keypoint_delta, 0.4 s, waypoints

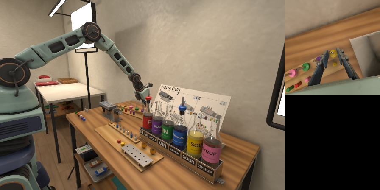R 58 352 997, 39 86 32, 63 1 -78, 34. Base. Camera 422, 0 24 97, 100 -1 0

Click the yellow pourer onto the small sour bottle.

R500500501521501472479500524 B500500500
